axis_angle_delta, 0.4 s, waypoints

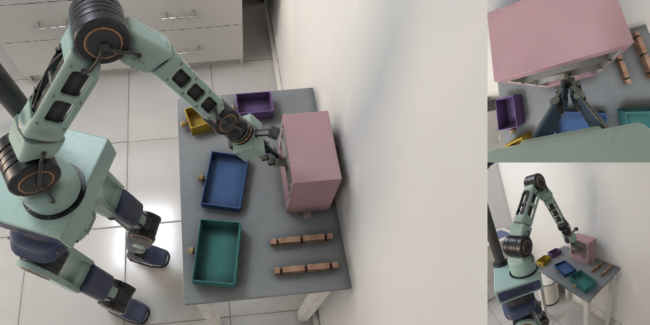R 502 287 938, 46 18 -87, 36 -93 0, 6. Base. Camera 591 -282 2073, -13 42 -90, 96 28 -1

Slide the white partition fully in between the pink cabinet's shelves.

position: 0.0 0.0 0.0; rotation: -0.02 -0.91 -0.42 0.1; gripper: 1.7
base: 0.0 0.0 0.0
